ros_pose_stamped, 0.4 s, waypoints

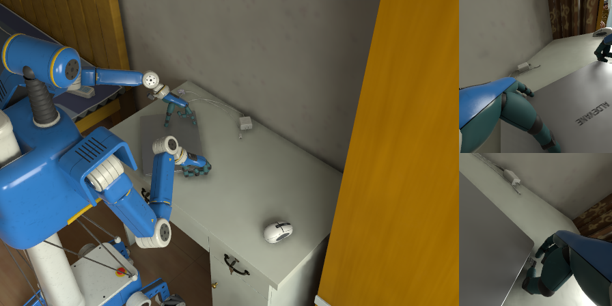R 479 -170 -2, 1 -1 -100, 81 -58 2, 14, tips 18 26 107, 17 68 108, 6 43 74. L 619 80 26, -24 -34 -91, -77 63 -3, 74, tips 17 15 121, 15 -104 124, 6 -44 75. Base. Camera -416 -1240 1523, 50 50 -71, 70 -71 -1
right_pose: {position: {x: 0.4792, y: -0.1696, z: -0.0016}, orientation: {x: 0.889, y: 0.457, z: 0.003, w: 0.009}}
right_gripper: {position: 0.0142}
right_thumb: {thumb_x: 0.0177, thumb_y: 0.0262, thumb_z: 0.1068}
right_index: {index_x: 0.0173, index_y: 0.0675, index_z: 0.1082}
right_middle: {middle_x: 0.0064, middle_y: 0.0434, middle_z: 0.0738}
left_pose: {position: {x: 0.6190, y: 0.0804, z: 0.0260}, orientation: {x: 0.416, y: -0.884, z: 0.103, w: 0.187}}
left_gripper: {position: 0.0736}
left_thumb: {thumb_x: 0.0169, thumb_y: 0.0148, thumb_z: 0.1207}
left_index: {index_x: 0.0155, index_y: -0.1039, index_z: 0.1238}
left_middle: {middle_x: 0.0062, middle_y: -0.0437, middle_z: 0.0748}
base: {forward: 0.0000, left: 0.0000, turn_left: 0.000}

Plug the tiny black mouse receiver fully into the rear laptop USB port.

right_pose: {position: {x: 0.4802, y: -0.1697, z: -0.0028}, orientation: {x: 0.889, y: 0.458, z: 0.001, w: 0.010}}
right_gripper: {position: 0.0145}
right_thumb: {thumb_x: 0.0172, thumb_y: 0.0266, thumb_z: 0.1073}
right_index: {index_x: 0.0173, index_y: 0.0680, index_z: 0.1077}
right_middle: {middle_x: 0.0065, middle_y: 0.0435, middle_z: 0.0739}
left_pose: {position: {x: 0.6149, y: 0.0837, z: 0.0109}, orientation: {x: 0.417, y: -0.884, z: 0.090, w: 0.193}}
left_gripper: {position: 0.0583}
left_thumb: {thumb_x: 0.0129, thumb_y: 0.0060, thumb_z: 0.1227}
left_index: {index_x: 0.0140, index_y: -0.0897, index_z: 0.1273}
left_middle: {middle_x: 0.0062, middle_y: -0.0437, middle_z: 0.0747}
base: {forward: -0.0001, left: -0.0004, turn_left: 0.000}
